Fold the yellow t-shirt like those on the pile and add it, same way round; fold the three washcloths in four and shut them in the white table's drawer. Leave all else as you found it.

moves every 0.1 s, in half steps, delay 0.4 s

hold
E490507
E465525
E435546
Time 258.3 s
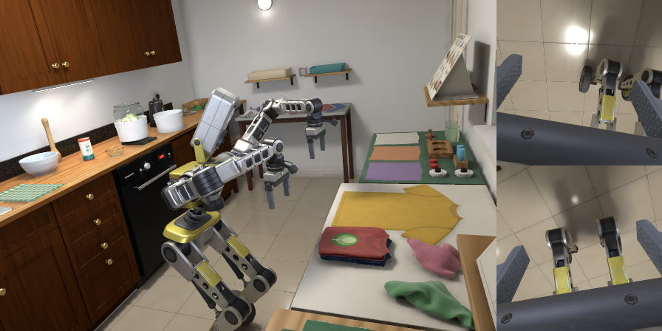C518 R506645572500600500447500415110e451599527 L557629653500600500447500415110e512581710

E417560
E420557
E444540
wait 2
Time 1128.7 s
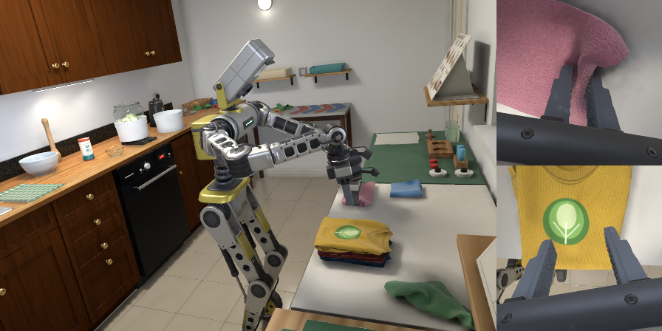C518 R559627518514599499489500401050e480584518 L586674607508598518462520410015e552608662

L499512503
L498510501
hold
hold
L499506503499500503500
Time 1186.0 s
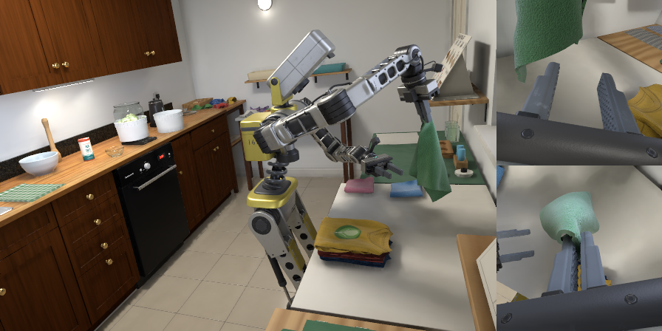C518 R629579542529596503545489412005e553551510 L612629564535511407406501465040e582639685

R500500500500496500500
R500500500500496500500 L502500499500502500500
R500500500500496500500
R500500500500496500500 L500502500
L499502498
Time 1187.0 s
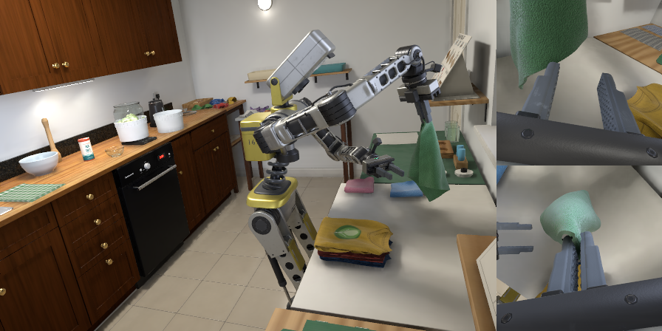C518 R629579542528596506554489416005e553552510 L613630563532511406405500468040e584638685

hold
hold
hold
Le504496500
Le517486504
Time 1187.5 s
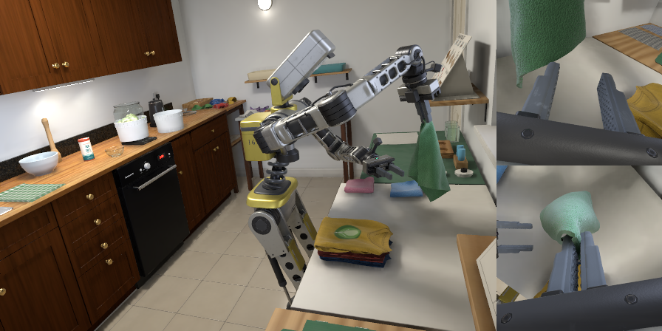C518 R629579542528596506555489417005e553552510 L613630563531511406405500469040e585637685

Le528476506
Le533472507
Re496494501 Le532470505
Le531470503
R500500500 Le529472502
L499502496499498498500
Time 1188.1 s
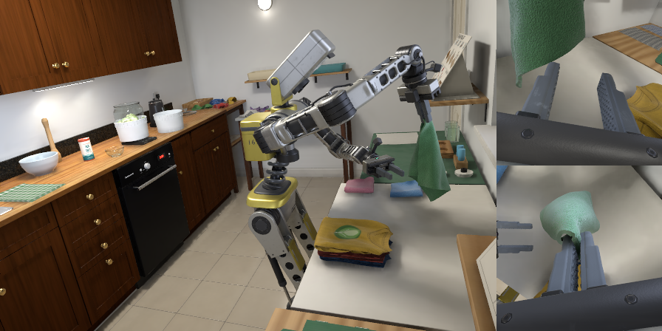C518 R629579542528596506555489417005e553552510 L613630563531511406405500468040e588634686

L498504494497494499500e495508491
L498504494497494499500e488516490
L498504494497494497500e483520489
L500506494497492497500
L499504492497490499500
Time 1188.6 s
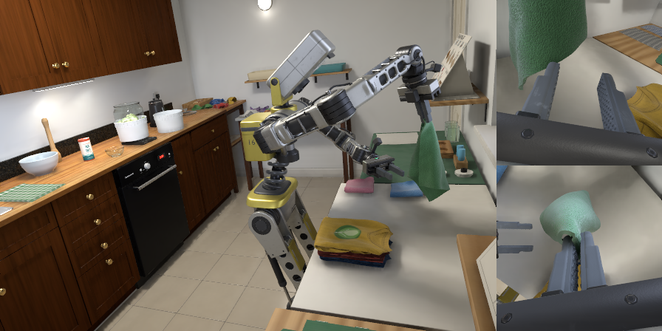C518 R629579542528596506555489417005e553551510 L613630562532510406405501468040e595629686

L496504491495490498500
L496504491495490498500
L496506489495490498500
L496506489495488498500
L498506488494486496500
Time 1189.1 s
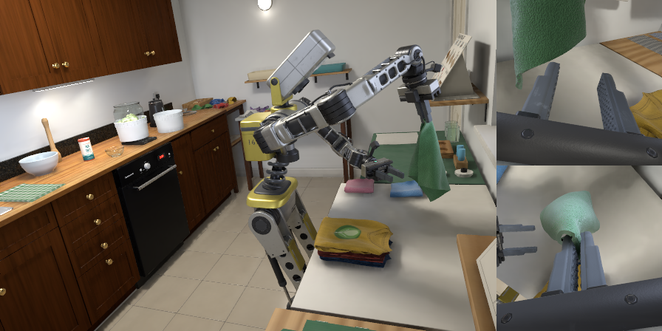C518 R629579542528596506555489417005e553551510 L612631561539507408408501461040e590634683

L497504486494486496500
L498504484494486496500
L498504484492484497500
L498504484492482497500
L496504484492482497500
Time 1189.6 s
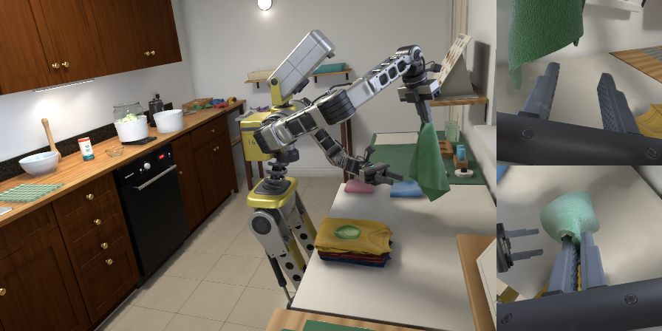C518 R629579542528596506555489417005e553551510 L611633558549501413413501451040e580642677

L498502484493484494500
L500502483493484494500
L507500480494486496500
L512500476494490496500
L520500473494492496500
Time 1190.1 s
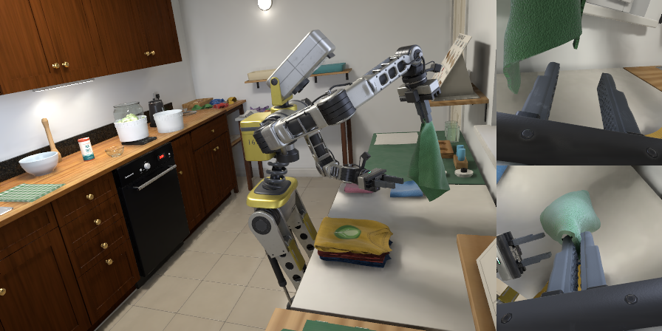C518 R629579542528596506555489417005e553551510 L610634553561493421421501439040e566650667

L528498472494492496500
L532496473496492495500
L532496473497494497500
L529496476497494497500
L524498480497494497500
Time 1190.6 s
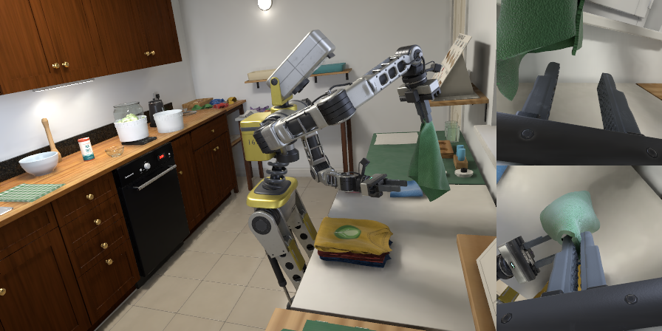C518 R629579542528596506555489417005e553551510 L613634547569486429429500430040e559652656

L519496482
L516492485
L513490489499500498500e517492489
L513488489e522490491
L512488491e518492491
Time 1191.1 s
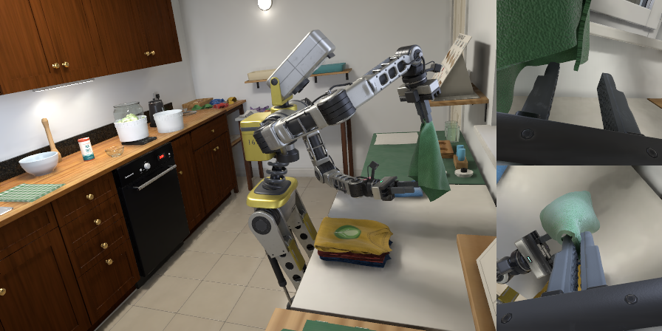C518 R629579542528596506555489417005e553551510 L621633540573481435433500425040e563649646

L510488492
L508488493
L509488495499500498500
L505492496
hold
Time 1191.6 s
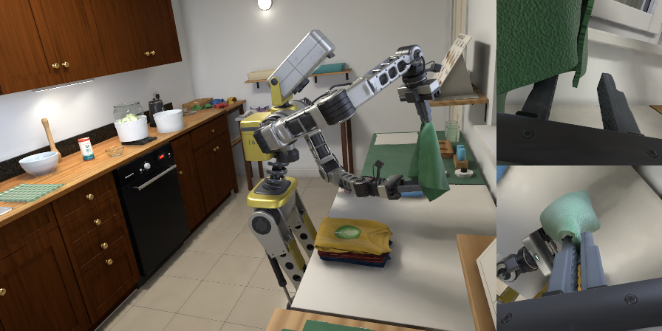C518 R629579542528596506555489417005e553551510 L625630537573479435434500425040e568647642

L500500500
hold
hold
hold
hold
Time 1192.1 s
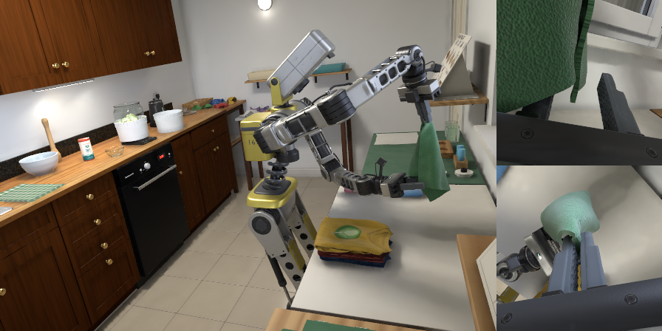C518 R629579542528596506555489417005e553551510 L626628535573479435434501425040e569646641

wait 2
L500502500500500500491
L503504501500500500478
L504504500
L504504500
hold
L500502500
L500500500500500500482
hold
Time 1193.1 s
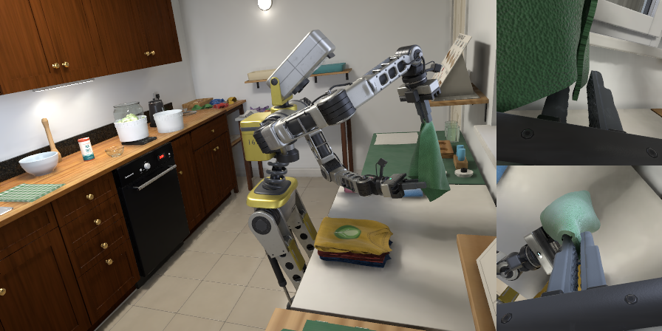C518 R629579542528596506555489417005e553551510 L627629535573479435434501425018e569646641

hold
hold
hold
hold
hold
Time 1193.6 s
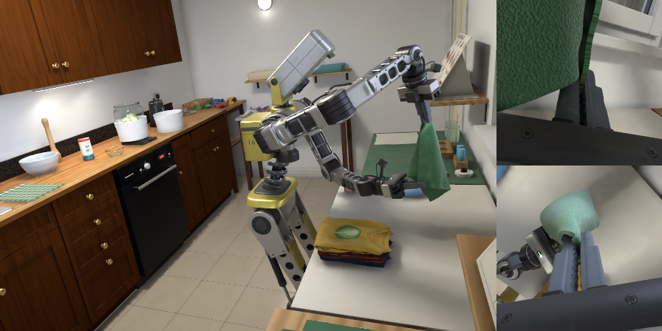C518 R629579542528596506555489417005e553551510 L627629535573479435434501425003e570646641

hold
hold
hold
hold
R500500500500504500500 L498500505501502502500
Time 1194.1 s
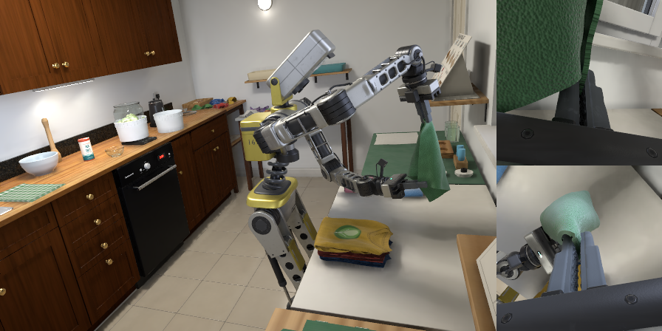C518 R629579542528596506555489417005e553551510 L627629535573479435434501425003e570646641

R500500500501508502500 L495498510503504503500
R498500501499508503500 L495498515503506503500
R498500501499510503500 L495498515503506503500
R500500500499510503500 L495496515503506503500
R500498500499510503500 L495496515503506503500
R500498500501510502500 L495496515503508503500
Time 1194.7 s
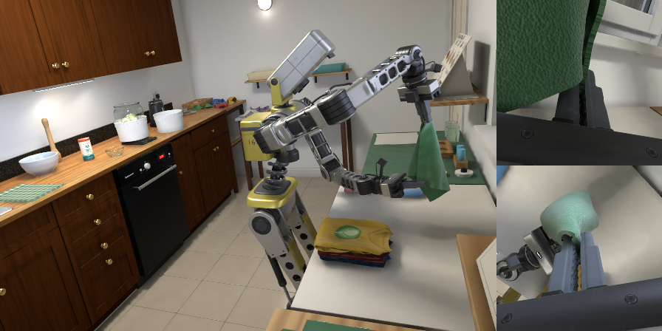C518 R629579542528596506552490415005e553551510 L627629537572480434433500426003e569646643

R498500501501510502500 L495496515503508503500
R498500501499512503500 L495496515503508503500
R500500500499512503500 L495496515504508505500
R500500500500512504500 L494496517506508504500
R500500500500514504500 L494496517506508504500
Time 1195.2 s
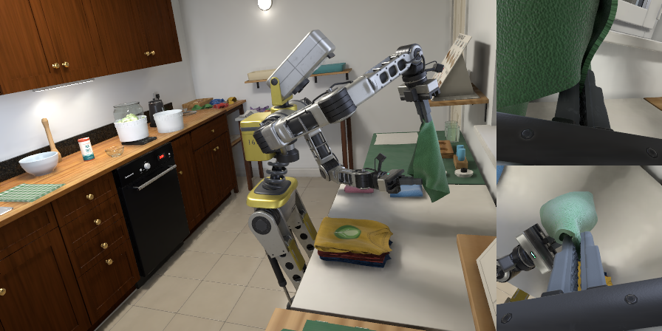C518 R629579543526597503544490411005e554550511 L625628541569485429428501430003e569648649

R498500501499514503500 L494496517503508503500
R498500501499514503500 L494494519504510505500
R498500501500516504500 L494494519506510504500
R498500501500518504500 L497496520506510504500
R498500501500518504500 L497496520506510504500
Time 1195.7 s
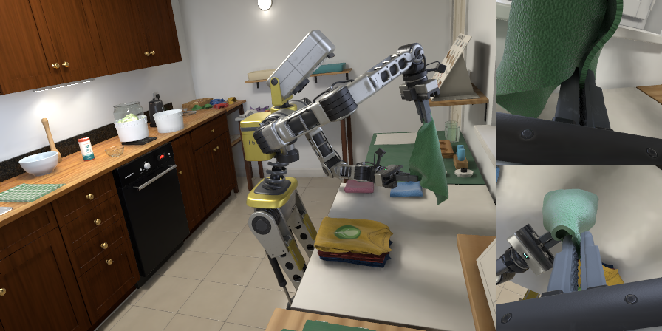C518 R629579543523597499534491406005e555549513 L624627545564491424424501435003e574647656

R498500501500518504500 L497494520507512506500
R498500501500518504500 L497494520507512506500
R498500501500518504500 L498494522507512506500
R498500501500520504500e502490512 L500494522508512505500
R498498501500522504500 L502494521510512505500
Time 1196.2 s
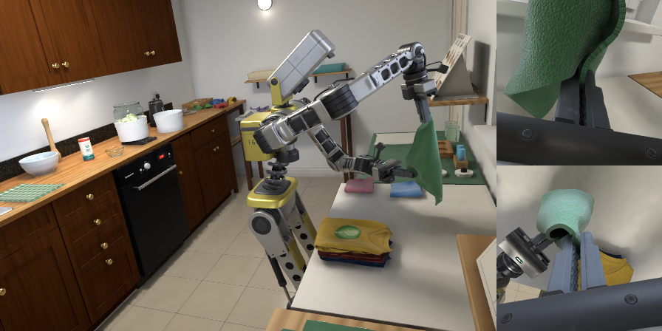C518 R628579543519598495519492402005e556548516 L623626551558497418418501442003e582643665

R498498501500522504500 L502492523512510504500
R496500501500522504500 L500492523512510504500
R496502501500522506500 L500492523513512506500
R497500503503522507500 L503492525515512505500
R497502503505524509500 L504492526515512505500
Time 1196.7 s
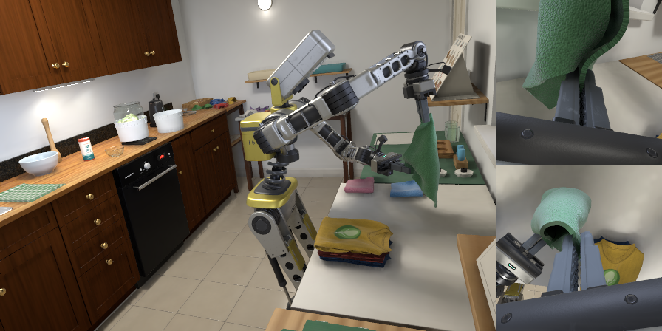C518 R628579543514599492501492400005e558546519 L622624557549506413413500451003e592634675

R496502501507524508500 L504492526514512503500
R496502501507524506500 L503492525514514503500
R497502503507526506500 L503492525515514505500
R495504504507526508500 L503492525515514507500
R495504504505526509500 L503492525517514504500
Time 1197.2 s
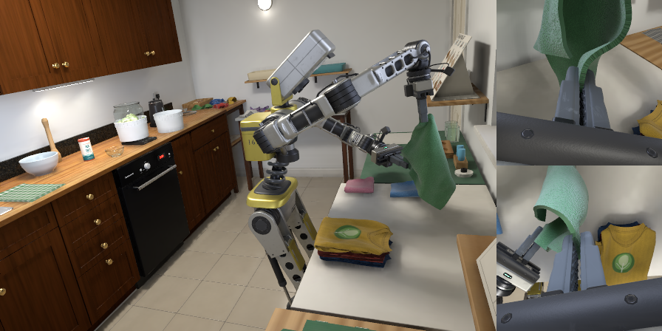C518 R627579543507599491483493402005e560546522 L623622563541518410409502459003e602620685

R495506504505526509500 L504490526517514504500
R494506507508526510500 L504490526517514506500
R494506507508526510500 L506490526517514506500
R496506506507528508500e501500504 L506490526517512504500
R494508507507528508500 L506490526515512505500
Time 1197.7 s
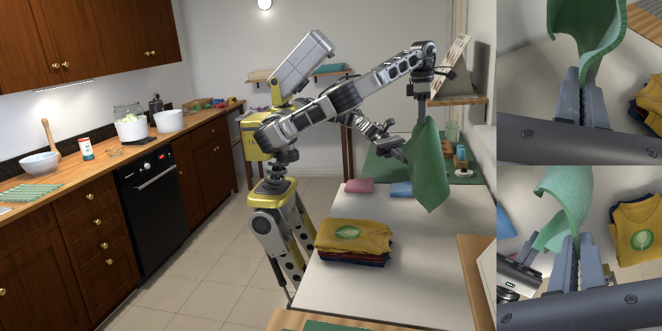C518 R626580544498600498458497409005e562547524 L624620570528533410404503472003e609602692

R494506507507526508500 L505490524515514507500
R494508507507526508500 L507490523517514506500
R494508507507528508500 L505490524517514506500
R494508507507528508500 L502490523517514504500
R494508507507526508500 L504488522517512500500
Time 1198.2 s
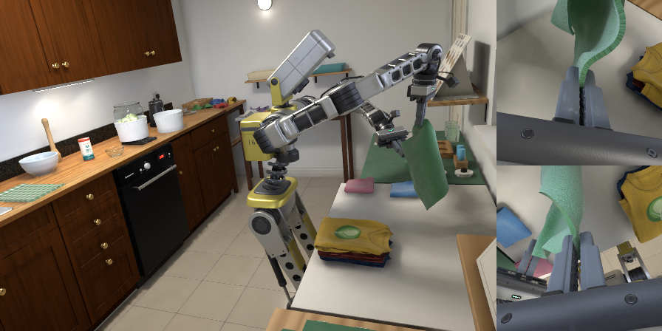C518 R624581546490599507436499423005e563548525 L626617578516548414401503484002e611583697

R494508507507526508500 L504488522518512497500
R494508507509526507500 L504488522518512497500
R495508508510524505500 L503488520517510500500
R497508508513524501500 L505488519516510498500
R495508508513524501500 L505488519518510497500
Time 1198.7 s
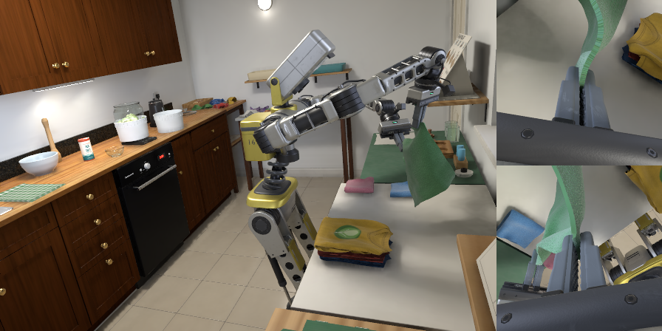C518 R623584548485598517419498441005e563551524 L627614584504561421400501496002e610575698

R494508507513524499500 L505488519518510497500
R495508508513522499500e482506470 L505488519516510498500
R495508508513522499500e480506471 L507490519516510498500
R495508510511520500500e482508475 L506490517516508496500
R497510508511520500500e482510475 L505490518514508497500
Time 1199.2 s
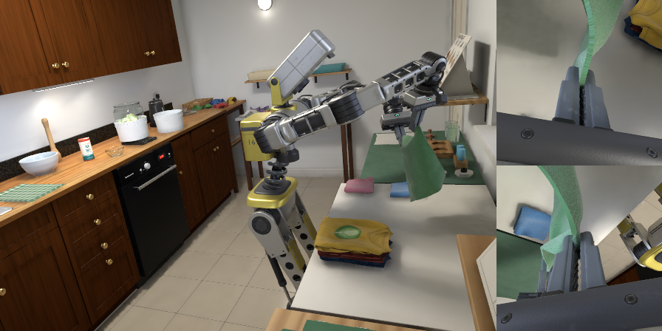C518 R621586550487595530408500462005e561554518 L629610590498574432400503505002e610571697

R497510508513520499500 L505488518515508499500
R495510508511520500500 L504488516515508499500
R495510508511518500500 L503490514514508497500
R497508510511518500500 L505490513512508498500
R497508510509518501500 L505490513513508499500
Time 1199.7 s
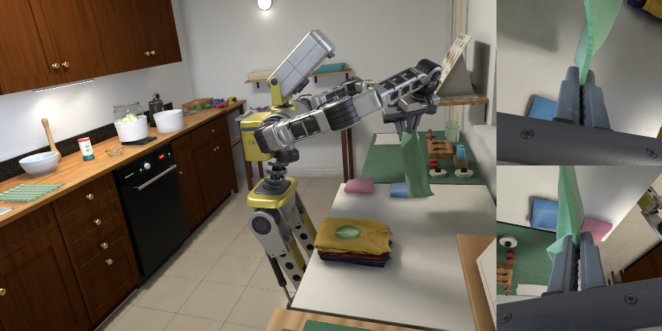C518 R620588552495591542402503481005e556556510 L631607595496583444401504514002e611567695

R497508508509516501500 L505490513513508499500
R497508508509514501500 L503490514512506498500
R497508508509514501500 L502492512512506498500
R497508508508514499500 L504492509510506498500e500484489
R496508506508514499500 L504492509510506498500e499484492
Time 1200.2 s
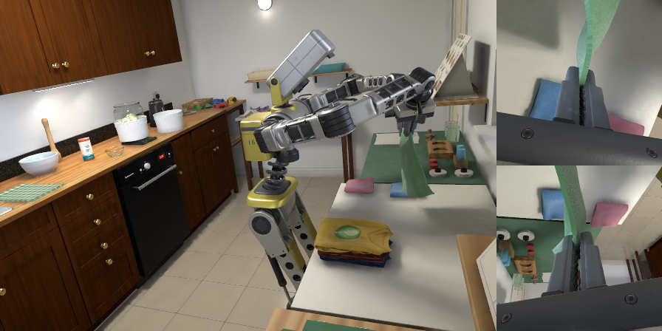C518 R619591555503586551400504499005e551560504 L632604599493589455402503522002e612564691

R497506508506514500500 L502492510510506498500
R497506508506512500500 L504494509508506499500
R498508507506510500500 L504494509508506499500
R498508505507512502500 L504494509508504499500
R498506505506512500500 L503492507508504499500
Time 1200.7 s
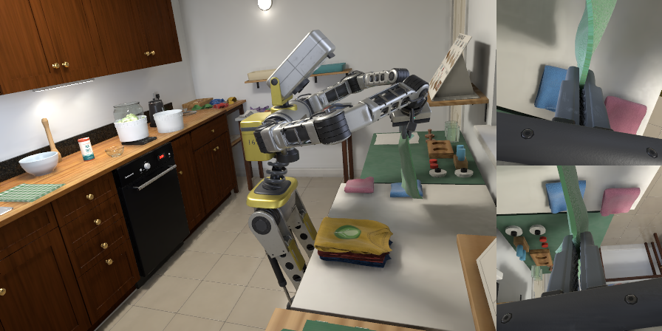C518 R618593557510582557401503513005e547563500 L633602602493593465404503527002e612560689

R498506505504510500500 L503492507508506499500
R498506505504510500500 L502494506508506499500
R498506505506510500500 L502496506506504500500
R498506505506508500500 L503494507506504500500
R496506506504508500500 L503494507506504498500
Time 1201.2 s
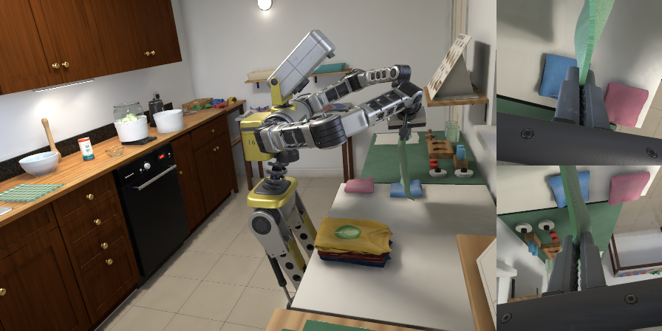C518 R617595559517578560403502524005e543565497 L634600605492596473405501531002e612558686

R498504505504508500500 L502494506506504498500
R498504505504508500500 L500494506506504500500
hold
R500502500500502500500
hold
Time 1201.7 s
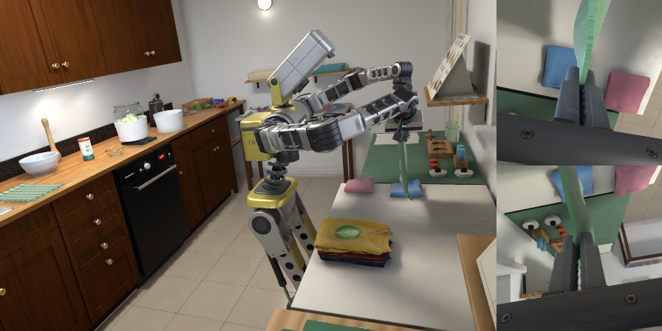C518 R617597560521576562405501532005e541566495 L634598606492597479406500535002e612557684

hold
hold
hold
hold
hold
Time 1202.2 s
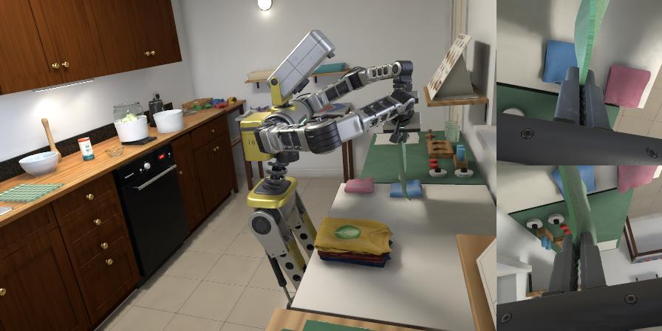C518 R617597561524574562407500536005e539567494 L635598607492598482407500537002e612556683

hold
hold
hold
hold
B497500500
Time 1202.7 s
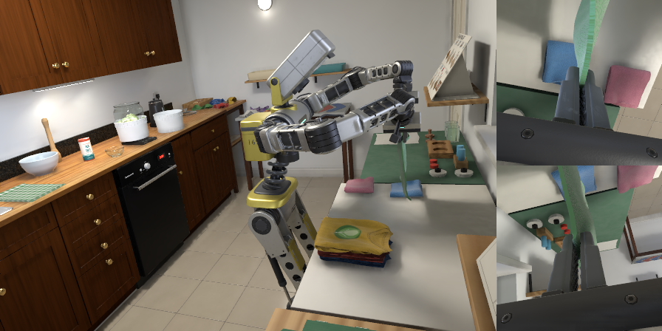C518 R617597561524574562407500536005e539567494 L635598607492598482407500537002e612556683

B488500500
B475500500
B463500500
B452500500
B444500501
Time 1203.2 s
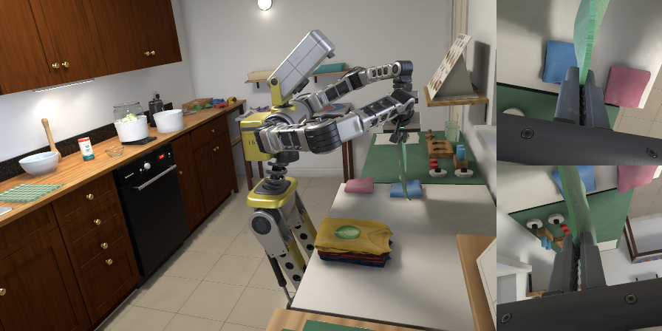C518 R616597561524574562407500536005e539566494 L634598607492598482407500537002e612556684

B439500501
B437500500
L500500500 B438500500
R500500500 B442500500
B449500501
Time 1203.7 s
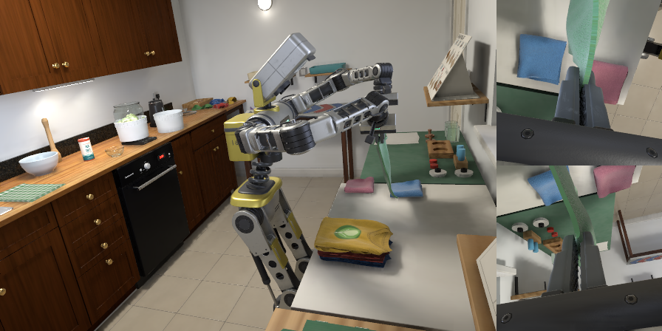C518 R597598569524574562407500536005e519567502 L615598615492598482407499537002e592556691

B458500501
B468500500
B480500500
hold
hold
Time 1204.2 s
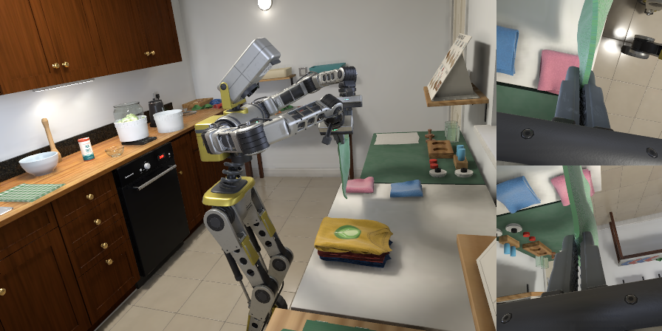C518 R566597581524574562407500536005e489566514 L584597627493598482407500536002e562556703

B500500500
hold
hold
hold
hold
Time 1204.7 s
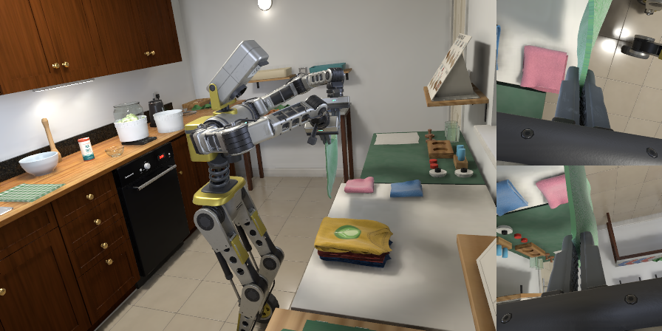C518 R558597585524574562407500536005e481566518 L576598631493598482407500536002e553556707

hold
hold
hold
hold
hold
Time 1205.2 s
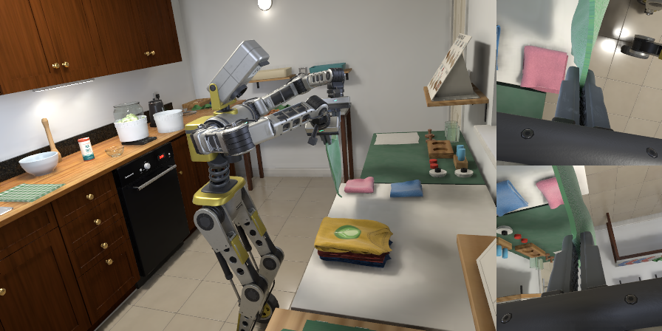C518 R557597585524574562407500536005e481566518 L575598631493598482407500536002e553556707

hold
hold
hold
hold
hold
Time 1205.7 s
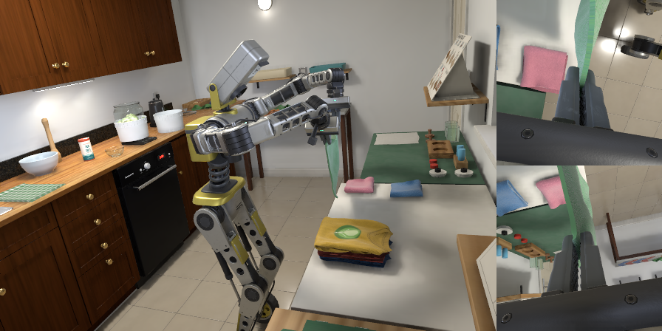C518 R557597585524574562407500536005e480566518 L575598631493598482407500536002e553556707

hold
hold
hold
hold
hold
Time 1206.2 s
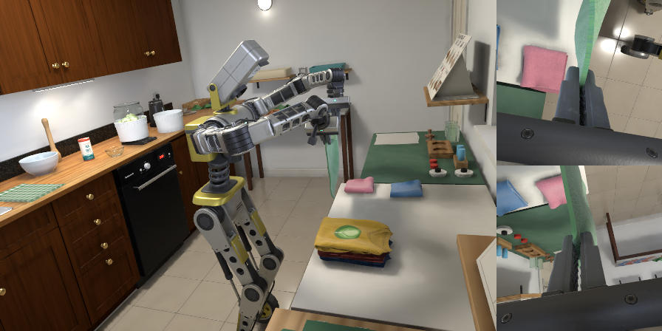C518 R557597585524574562407500536005e480566518 L575598631493598482407500536002e553556707

hold
hold
hold
hold
hold
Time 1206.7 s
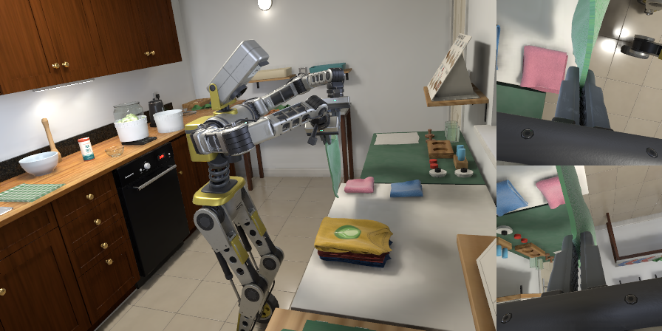C518 R557597585524574562407500536005e480566518 L575598631493598482407500536002e553556707

hold
hold
hold
hold
hold
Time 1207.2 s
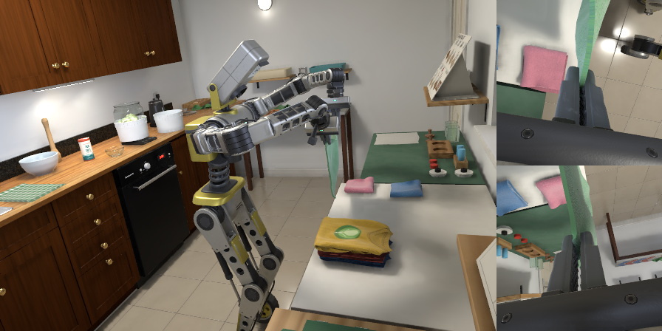C518 R557597585524574562407500536005e480566518 L575598631493598482407500536002e553556707

hold
hold
hold
hold
hold
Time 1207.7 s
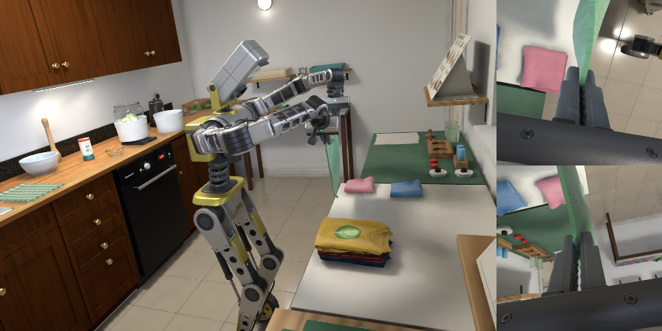C518 R557597585524574562407500536005e480566518 L575598631493598482407500536002e553556707

hold
hold
hold
hold
hold
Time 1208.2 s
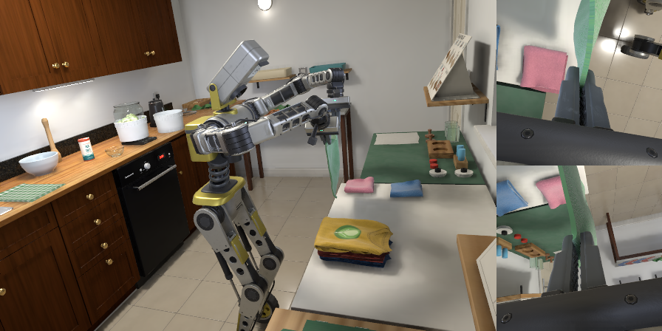C518 R557597585524574562407500536005e480566518 L575598631493598482407500536002e553556707

hold
hold
R498504501 L500504500
R498508501500502500500 L500508500500502500500
R498510501 L502510499
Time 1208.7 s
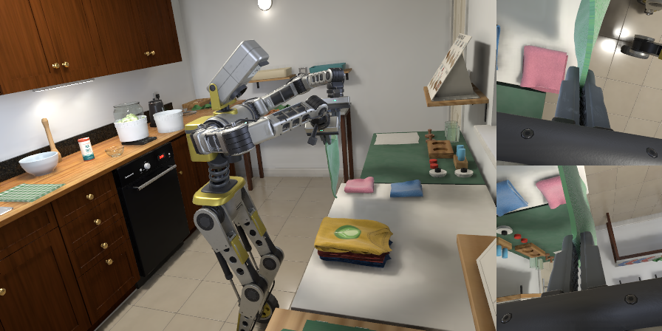C518 R557597585524574562407500536005e480566518 L575598631493598482407500536002e553556707

R498510501500502500500 L502510499500502500500
R496512501 L502510499
R496512500502502499500 L500510500500502500500
R497512499 L500512500500504500500
R497514499500502500500 L502512499
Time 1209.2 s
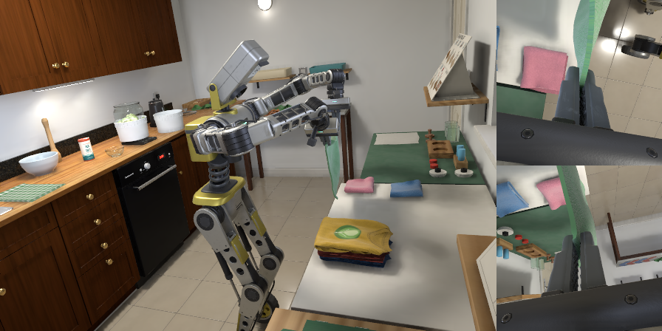C518 R557599585525574562407500537005e480567518 L575599631493598482407500537002e553557707

R498514501500502500500 L503512501500502500500
R498514501500504500500 L503514501500502500500
R498514501 L502514499500504500500
R498516501502502499500 L502516499
R498518501502504499500 L502516499
